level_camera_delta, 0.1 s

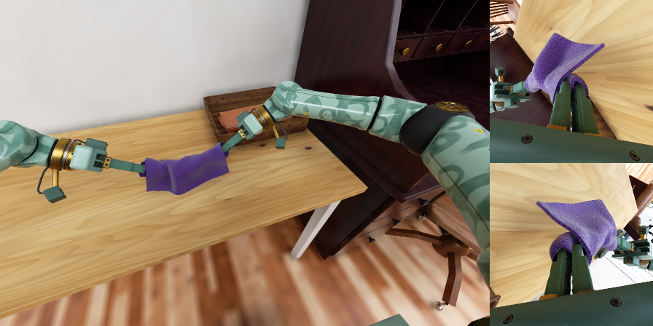R -56 331 380, -78 56 -26, -16 -58 -80, 4. L -270 333 304, 78 58 24, -60 58 55, 4. Base. Head -14 46. Camera 1237, 0 72 70, 100 0 0

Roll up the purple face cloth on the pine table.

R500500500500500500496 L500500500500500500496 B500500500 E501500
